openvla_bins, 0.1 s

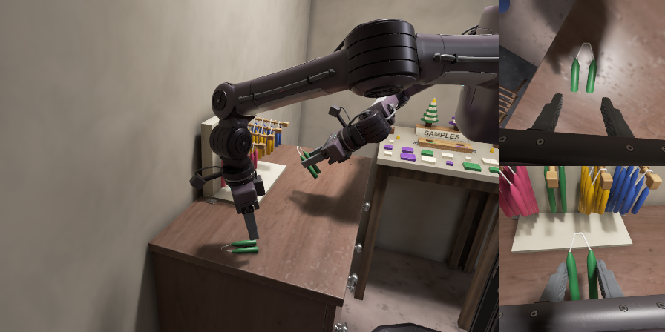R 173 -19 1028, -68 38 62, 43 -47 77, 39. L 4 134 793, 20 88 43, -16 -40 90, 53. Base. Camera 501, 3 -92 -40

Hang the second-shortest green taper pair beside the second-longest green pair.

119 124 125 134 117 146 67 128 128 128 128 128 128 124 128 128 128
